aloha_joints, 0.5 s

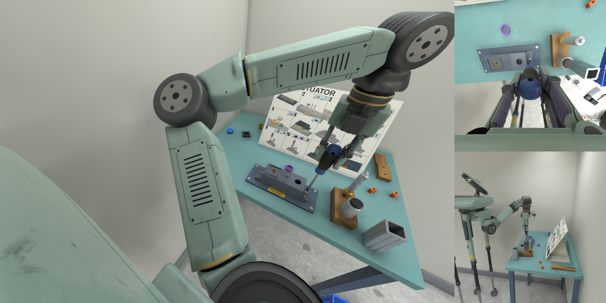R joints -59 117 64 108 55 104 -55, 612 -30 207, 0 0 -100, -8 -100 0, 31. Torso joints 601. Base. Camera 226 45 486, 62 40 -68, 54 -84 0
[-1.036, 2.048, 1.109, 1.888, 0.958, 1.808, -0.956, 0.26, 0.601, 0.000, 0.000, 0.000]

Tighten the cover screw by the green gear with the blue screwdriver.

[-1.042, 2.063, 1.121, 1.881, 0.948, 1.794, -2.030, 0.00, 0.602, 0.000, 0.000, 0.000]
